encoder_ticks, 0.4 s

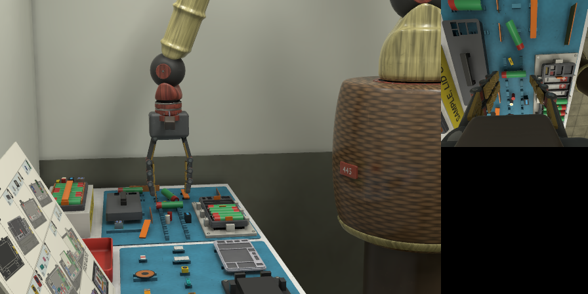R joints 34 39 35 85 0 22 71, 497 -316 888, -1 0 -100, -96 26 1, 70. Torso joints 410. Base. Camera 1009 1130 1270, -40 -90 -18, -91 41 0
2437,2492,2442,3012,2050,2295,2855,70,410,0,0,2048

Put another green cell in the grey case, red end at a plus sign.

2438,2505,2444,3001,2046,2284,2859,70,410,0,0,2048
